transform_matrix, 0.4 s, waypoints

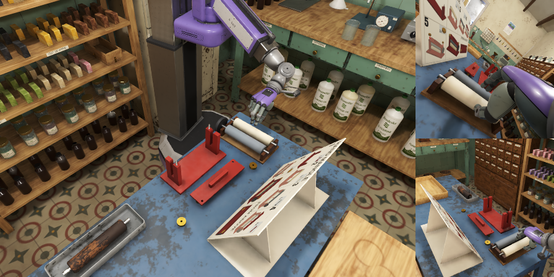R 477 -335 84, -7 -45 -89, -14 -88 46, 41, tips 15 19 122, 24 75 123, 6 75 123, -9 31 78, -18 32 70. Base. Camera 737 -1162 852, -35 60 -72, 85 53 2
matrix: 0.987 -0.143 -0.071 0.477 -0.159 -0.878 -0.451 -0.335 0.002 0.457 -0.890 0.084; gripper: 0.041; thumb: 0.015 0.019 0.122; index: 0.024 0.075 0.123; middle: 0.006 0.075 0.123; ring: -0.009 0.031 0.078; little: -0.018 0.032 0.070
base: 0.000 0.000 0.000

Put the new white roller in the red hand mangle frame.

matrix: 0.987 -0.142 -0.071 0.477 -0.159 -0.879 -0.450 -0.345 0.002 0.456 -0.890 0.062; gripper: 0.048; thumb: 0.015 0.016 0.122; index: 0.024 0.079 0.123; middle: 0.006 0.079 0.123
